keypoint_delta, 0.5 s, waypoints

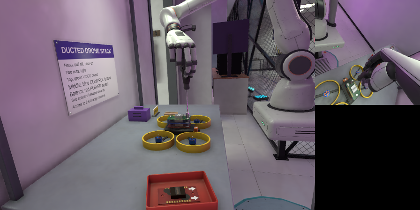R 120 73 816, -1 100 -1, 22 -1 -98, 26, tips 22 43 176, 33 90 178, 9 90 178, -14 57 87, -30 57 78. Base. Camera 1215, -2 25 97, 100 8 0

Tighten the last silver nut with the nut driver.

R499500500513499487489499514t501516496i499493498m500491497r500501495l499502495 B500500500
